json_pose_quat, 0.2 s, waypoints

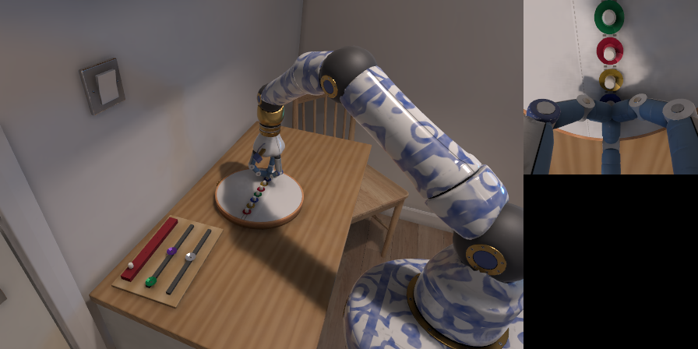R 572 -274 40, 0 0 -100, 92 -39 0, 0, tips 0 -7 133, 7 5 133, -7 5 133. Base. Camera 204 462 626, 38 -72 -58, -88 -48 3
{"arm": {"position": [0.572, -0.274, 0.040], "rotation": [0.001, -0.833, -0.554, -0.001], "gripper": 0.000, "thumb": [0.000, -0.007, 0.133], "index": [0.007, 0.005, 0.133], "middle": [-0.007, 0.005, 0.133]}, "base": [0.000, 0.000, 0.000]}

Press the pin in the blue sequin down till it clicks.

{"arm": {"position": [0.572, -0.274, 0.050], "thumb": [0.000, -0.011, 0.132], "index": [0.010, 0.006, 0.132], "middle": [-0.009, 0.006, 0.132]}}
